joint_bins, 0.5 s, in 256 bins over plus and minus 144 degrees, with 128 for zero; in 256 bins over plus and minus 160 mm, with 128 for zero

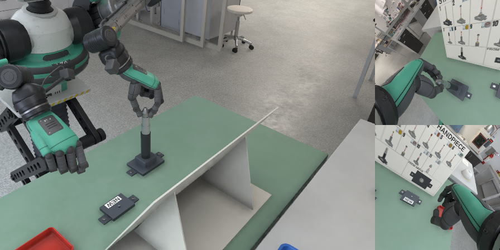R joints 122 70 -105 118 -108 64 -126, 530 -238 153, 3 6 -100, 100 0 3, 11, tips 17 28 106, 17 66 107, 7 44 74, -10 40 66, -21 40 59. L joints 134 8 -112 91 96 -97 128, 502 11 182, 1 -2 -100, -58 -82 1, 13, tips 16 -32 124, 24 -59 125, 6 -60 125, -10 -40 59, -21 -40 54. Torso joints 218. Base. Camera 1066 -528 656, -51 66 -55, 76 64 6

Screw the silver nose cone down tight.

128 128 128 128 128 128 128 29 128 128 128 128 128 128 128 128 128 128 128 128 128 128 128 125 149 132 144 116 156 79 0 128 128 128 128 130 128 128 128 128 127 127 127 128 127 127 129 128 128 128
